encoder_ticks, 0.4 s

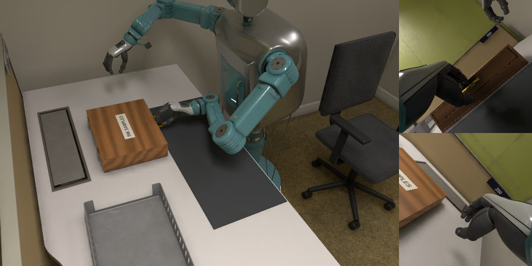R joints 96 64 -82 117 -129 62 -125, 586 -267 168, 17 2 -98, 98 10 17, 26, tips 15 26 124, 21 68 125, 4 67 125. L joints 67 18 -108 118 -37 -102 97, 479 4 55, 73 -6 -69, -68 7 -73, 25, tips 15 -27 124, 21 -67 125, 4 -67 125. Torso joints 198. Base. Camera 857 1064 955, -36 -67 -65, -90 43 5
3141,2775,1116,3376,579,2756,627,26,15,26,124,21,68,125,4,67,125,2806,2249,823,3386,1630,886,3155,25,15,-27,124,21,-67,125,4,-67,125,198,0,0,2048

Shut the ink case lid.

3141,2774,1115,3375,579,2755,626,27,15,26,124,21,68,125,4,68,125,2779,2266,895,3468,1658,878,3064,40,15,-19,124,21,-74,125,4,-74,125,198,0,0,2048
